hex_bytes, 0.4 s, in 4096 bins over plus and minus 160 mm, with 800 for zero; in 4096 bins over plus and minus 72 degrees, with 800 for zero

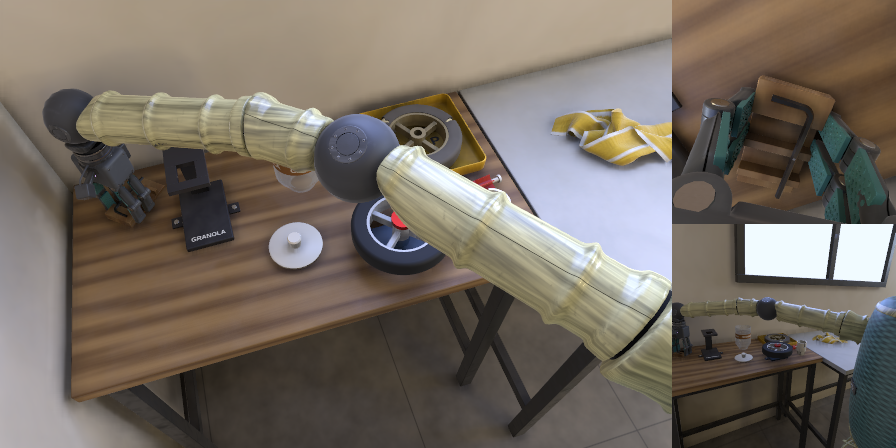R -455 791 607, -1 100 -1, -91 0 42, 59. Camera 1612, -5 82 56, 100 6 0

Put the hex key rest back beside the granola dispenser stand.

80E7FD8138027F87FD562
